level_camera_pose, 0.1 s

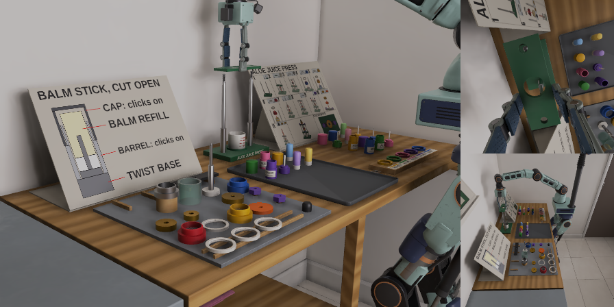R 15 150 1626, -1 100 0, 74 1 -67, 55. Base. Camera 441, 0 26 97, 100 -1 0
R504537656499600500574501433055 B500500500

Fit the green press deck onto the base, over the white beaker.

R504538656499600500574501433049
